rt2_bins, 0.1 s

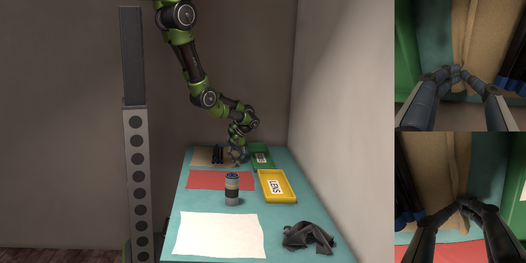R 414 -33 818, 1 0 -100, 97 -25 2, 0, tips 0 -9 146, 12 5 147, -12 7 146. L 468 160 818, 2 0 -100, -97 25 -2, 0, tips 0 8 146, 12 -7 147, -12 -5 147. Base. Camera -136 -1674 1491, 19 94 -28, 98 -20 -1

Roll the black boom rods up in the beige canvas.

0 128 128 128 128 128 128 255 128 127 128 128 128 128 128 127 128 128 128 128 128 128 128 254 128 128 128 128 129 128 128 128 128 128 128 128
